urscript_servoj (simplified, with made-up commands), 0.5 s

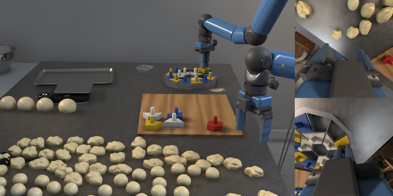R joints 82 20 80 0 -100 3, 149 -687 72, 0 0 -100, -100 -9 0, 14. L joints -4 27 79 0 -105 4, 591 178 122, 0 0 -100, 0 -100 0, 94. Torso joints 721. Base. Camera 1429 1078 644, -45 -83 -33, -88 47 0
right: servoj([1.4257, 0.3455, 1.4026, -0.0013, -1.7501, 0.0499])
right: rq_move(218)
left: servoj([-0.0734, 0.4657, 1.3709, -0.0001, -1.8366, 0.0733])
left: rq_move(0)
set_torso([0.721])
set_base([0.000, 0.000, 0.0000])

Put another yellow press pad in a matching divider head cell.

right: servoj([1.4267, 0.3427, 1.3665, -0.0012, -1.7117, 0.0489])
right: rq_move(237)
set_base([0.000, 0.000, 0.0002])
